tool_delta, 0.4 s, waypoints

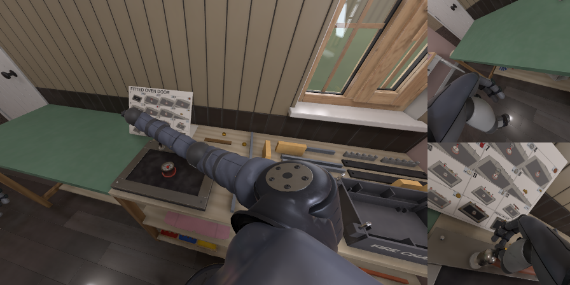R -278 498 592, 0 100 1, 47 -1 88, 2, tips 15 48 115, 26 66 126, 5 64 125, -10 41 62, -22 40 57. L -665 442 191, 0 100 0, 61 0 -79, 29, tips 15 -24 125, 24 -69 125, 6 -69 126, -10 -40 66, -21 -39 60. Base. Head -51 42. Camera 597, 0 67 74, 100 0 0

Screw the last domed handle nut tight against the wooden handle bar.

R503492505501499499555t503453510i498506500m501509501r500500502l500500502 L499499501500500500501t500500500m500500500r500501499l500500500 B500500501
